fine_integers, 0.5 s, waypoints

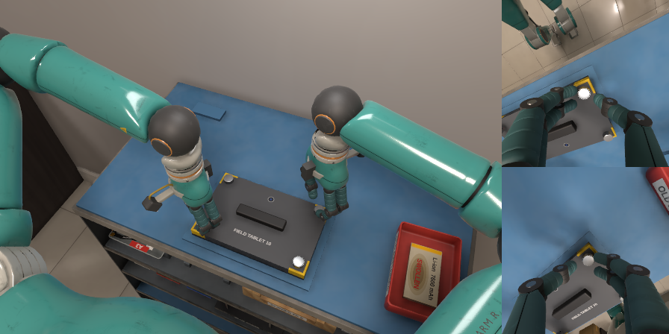R 475 -99 71, -1 0 -100, -63 -78 1, 24, tips 0 -21 146, 12 20 147, -12 20 146. L 358 99 69, 1 -1 -100, 49 87 0, 23, tips 0 21 145, 12 -20 146, -12 -20 147. Base. Camera 64 -163 700, 55 27 -79, 41 -91 -4
47514,-9857,7053,29593,-10455,-142,2428,0,-2132,14563,1152,1997,14704,-1152,2014,14631,35825,9866,6930,7914,30304,-44,2319,0,2052,14528,1152,-1991,14640,-1151,-1964,14667,0,0,0

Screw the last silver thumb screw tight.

47354,-9958,6231,29906,-9503,-138,2445,0,-2158,14489,1151,1986,14709,-1151,2027,14626,35829,9962,6206,6565,30629,-34,2366,0,2042,14541,1152,-1957,14649,-1151,-1978,14658,7,7,3
